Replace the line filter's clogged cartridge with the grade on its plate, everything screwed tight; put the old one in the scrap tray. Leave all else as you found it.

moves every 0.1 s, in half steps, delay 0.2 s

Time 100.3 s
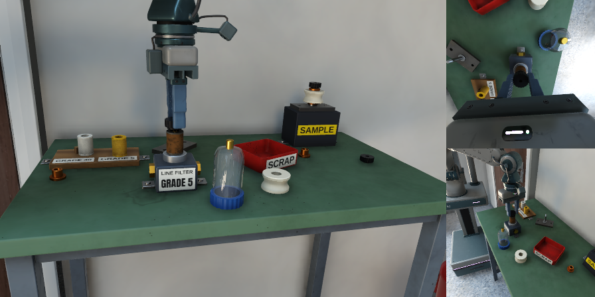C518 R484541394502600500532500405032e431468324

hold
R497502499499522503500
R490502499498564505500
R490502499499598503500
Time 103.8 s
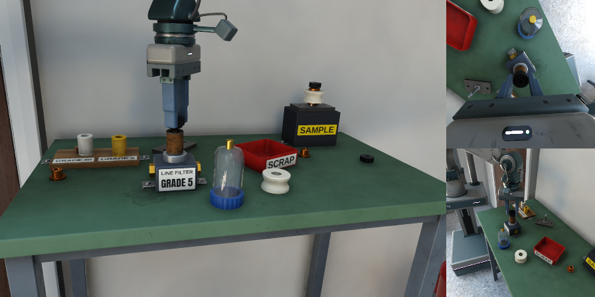C518 R483540394501600499481500402032e428465327

R490498499500472504500
R492498498
hold
R493496499499506503500
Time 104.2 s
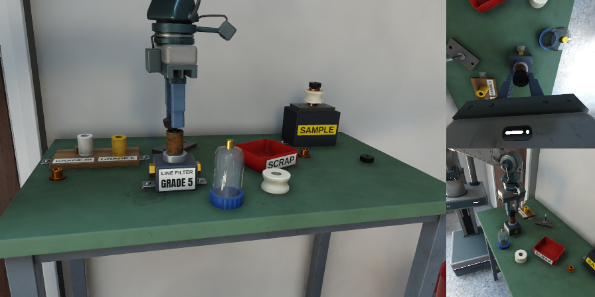C518 R483540394500600500534500406032e431467324

R491478500499532503500
R491460508499564503500
R492466527500586500500
R487484551499596498500
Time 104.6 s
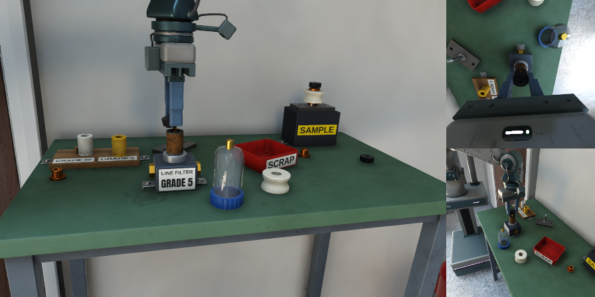C518 R482539394499600500525500403032e431467325

R481498568497602499500
R480504574499608498500
R483516567500610500500
R486526556502612499500
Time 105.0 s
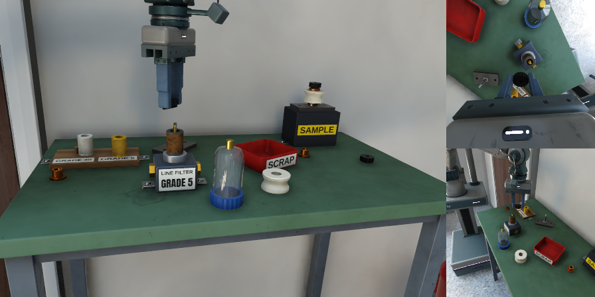C518 R479534403499600499458499409032e426466335

R490540543500612500500
R492552530500612500500
R495566516499612498500
R498576505499612498500e499516519
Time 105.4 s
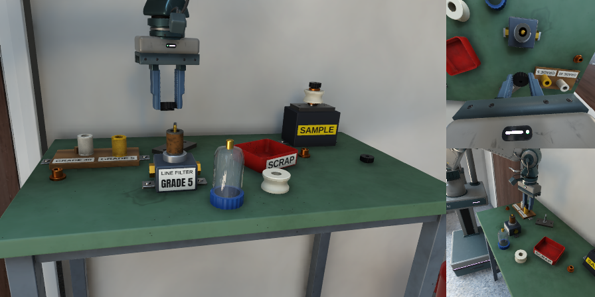C518 R476540416499600500405499469032e424469347

R499582498500610500500
R501580497502604499500
R500566500502568499500
R497552499500528500500
